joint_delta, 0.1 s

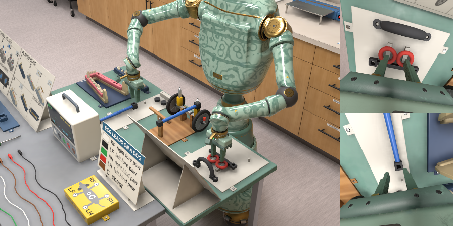R joints 67 58 -94 97 93 -77 73, 417 -331 70, -1 0 -100, -12 -99 0, 37. L joints 45 40 -58 85 85 -100 61, 467 274 51, 0 0 -100, -12 -99 0, 42. Torso joints 410. Base. Camera 1557 1097 1202, -58 -59 -56, -71 71 -2

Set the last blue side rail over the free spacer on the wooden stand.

R481492502466485528471500 L500500500500500500499500 B500500500
